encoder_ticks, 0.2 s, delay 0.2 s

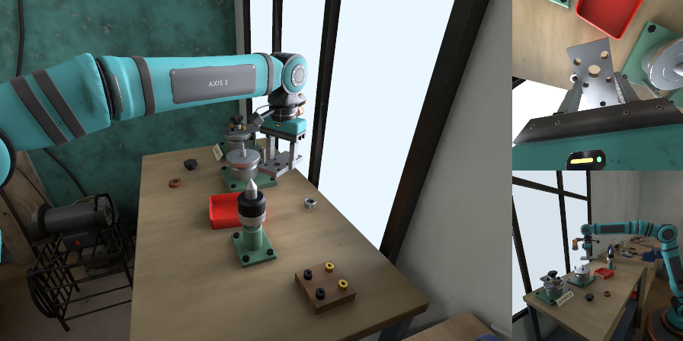R joints -44 16 77 0 88 -12, 606 528 114, 0 -1 -100, -83 56 0, 58. Camera 602 -97 437, -9 87 -49, 100 9 -1
1546,2229,2919,2046,3045,1914,58

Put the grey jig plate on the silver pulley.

1458,2249,2857,2044,3083,2236,48
